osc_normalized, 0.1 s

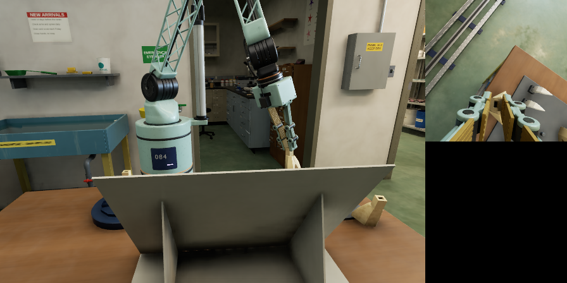R 476 492 129, 3 33 -94, 90 40 17, 18. Camera 1265 103 399, -95 12 -29, 13 99 -2

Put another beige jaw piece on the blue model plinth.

[0.007, -0.039, 0.051, -0.002, 0.002, -0.027, 0.91]
